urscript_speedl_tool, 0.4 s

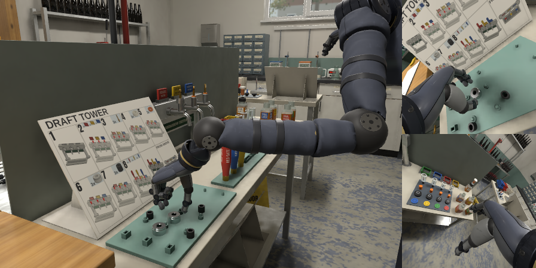R 632 7 1471, 0 100 0, -65 0 76, 96, tips 15 -12 123, 21 106 124, 4 106 125, -13 107 122, -28 104 102. L -67 361 672, 0 100 0, 90 0 -45, 42, tips 15 -18 124, 24 -76 126, 6 -76 125, -10 -40 66, -21 -39 60. Base. Camera 1233, 0 26 97, 100 0 0

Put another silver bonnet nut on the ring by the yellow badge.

speedl(in_tool([0.000, 0.000, 0.000, 0.00, 0.00, 0.00]), a=5) # right
rq_move(0) # right
set_thumb([0.000, 0.000, 0.000]) # right
set_index([0.000, 0.000, 0.000]) # right
set_middle([0.000, 0.000, 0.000]) # right
set_ring([0.000, 0.000, 0.000]) # right
set_little([0.000, 0.000, 0.000]) # right
speedl(in_tool([0.000, 0.000, 0.049, 0.01, -0.01, 0.00]), a=5) # left
rq_move(142) # left
set_thumb([0.000, 0.000, 0.000]) # left
set_index([0.000, 0.000, 0.000]) # left
set_middle([0.000, 0.000, 0.000]) # left
set_ring([0.000, 0.000, 0.000]) # left
set_little([0.000, 0.000, 0.000]) # left
set_base([0.000, 0.000, 0.000])
